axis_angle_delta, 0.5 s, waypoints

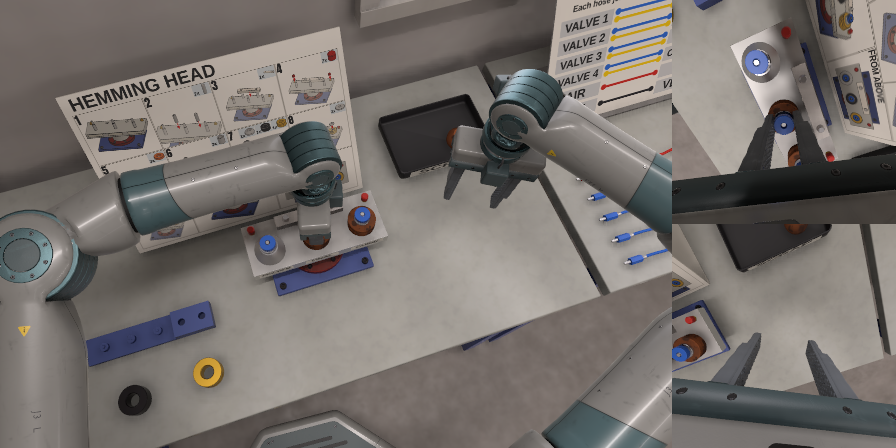R 538 -417 183, 0 0 -100, -43 -90 0, 70. L 557 -142 139, 0 0 -100, 99 -16 0, 28. Base. Camera 233 -95 959, 37 -9 -93, -24 -97 0

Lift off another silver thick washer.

right position: 0.0 0.0 0.0; rotation: -1.00 0.06 -0.01 0.1
left position: 0.1 0.3 2.5; rotation: -0.90 -0.43 -0.02 0.6; gripper: 2.2
base: 0.0 0.0 0.0
